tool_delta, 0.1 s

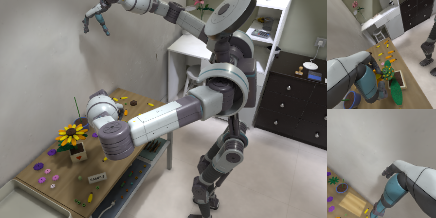R -395 640 1474, 0 100 0, -95 0 31, 119, tips 21 -14 152, 30 130 154, 6 130 155. L -275 1057 1135, -4 99 -12, -35 -12 -93, 15, tips 24 -34 133, 25 -85 137, 9 -54 93. Base. Camera 1271, 0 64 77, 100 0 0

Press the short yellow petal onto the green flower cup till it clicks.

R500499499500500500500t500500500i500500500 L500502479499500500501t500500500i500501499m500500500 B500500500
